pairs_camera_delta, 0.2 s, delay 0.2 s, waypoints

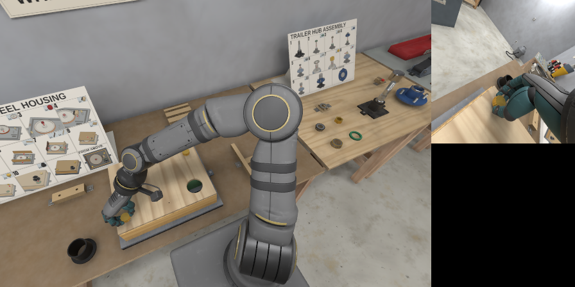R -251 206 582, 0 63 78, -81 46 -37, 16, tips 11 23 104, 20 52 105, 3 52 105. Base. Camera 1484, 0 -63 -78

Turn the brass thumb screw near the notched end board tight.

position x=+1 y=+0 z=+0 rotation rx=+0.0 ry=+18.8 rz=+23.2 grip=-14 thumb thumb_x=+6 thumb_y=+17 thumb_z=-6 index index_x=-3 index_y=-13 index_z=-5 middle middle_x=+1 middle_y=-5 middle_z=-3 | base forward=+0 left=+0 turn_left=+0.0
